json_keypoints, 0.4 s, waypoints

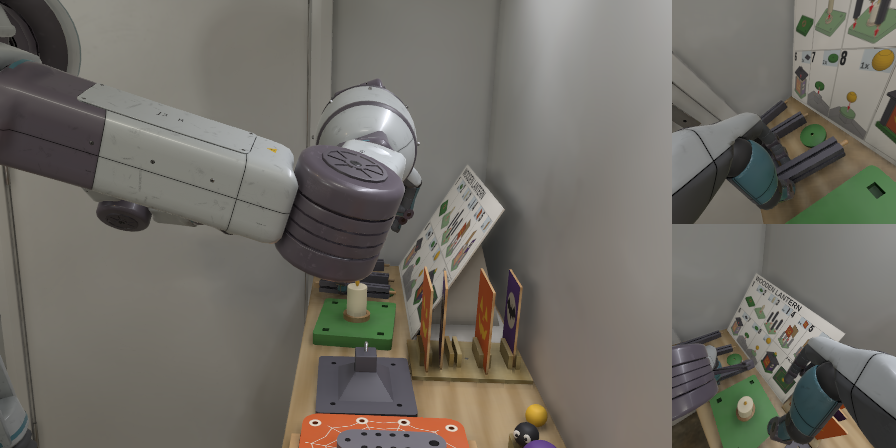R 638 228 1069, -20 20 -96, 94 30 -14, 40, tips 21 17 153, 21 99 155, 9 55 93. L 619 455 863, 2 -2 -100, -37 -93 1, 20, tips 21 -36 153, 30 -76 155, 6 -77 154. Base. Camera 335 -972 1414, 17 95 -27, 98 -17 2
{"right": {"points": [662.4, 203.9, 1183.6, 609.8, 219.2, 1072.7, 666.1, 237.0, 1064.5], "thumb": [21.4, 16.6, 153.3], "index": [21.2, 98.8, 155.0], "middle": [8.6, 54.6, 92.9]}, "left": {"points": [616.5, 457.6, 982.6, 611.9, 436.1, 862.9, 626.5, 473.2, 862.4], "thumb": [21.5, -36.3, 153.1], "index": [30.3, -76.0, 154.8], "middle": [5.8, -77.2, 154.3]}, "base": [0.0, 0.0, 0.000]}

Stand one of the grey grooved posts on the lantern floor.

{"right": {"points": [693.6, 263.9, 1208.5, 626.0, 302.3, 1112.5, 679.9, 318.7, 1098.7], "thumb": [21.4, 17.6, 153.3], "index": [21.2, 97.8, 155.0], "middle": [8.7, 54.7, 92.8]}, "left": {"points": [597.9, 479.7, 1020.1, 609.6, 443.2, 905.7, 622.8, 464.4, 903.0], "thumb": [23.4, -61.0, 145.3], "index": [29.6, -59.7, 148.9], "middle": [6.0, -69.9, 151.1]}, "base": [0.0, -0.1, 0.000]}
